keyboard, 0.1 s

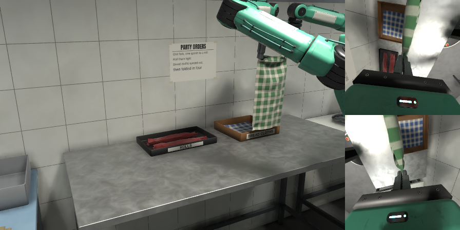R 589 116 1515, -6 99 16, -42 -17 89, 2. L 424 116 1439, -7 98 16, 41 18 -89, 3. Base. Camera 567, -1 27 96, 100 3 0

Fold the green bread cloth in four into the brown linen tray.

R> z2
